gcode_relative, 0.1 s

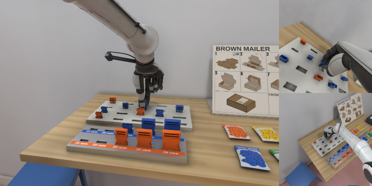R 747 -281 48, 4 -1 -100, 99 -12 4, 7, tips 21 51 176, 33 80 178, 9 79 178, -14 57 91, -30 56 82. Base. Camera 3 -318 318, 95 7 -30, 7 -100 -1

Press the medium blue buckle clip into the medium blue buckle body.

G91 G1 X-0.1 Y-0.2 Z3.3 A0.0 B0.0 C0.0 S0.0
M100 (ring) 0.1 -0.1 -1.6
M100 (little) 0.2 0.2 -1.5
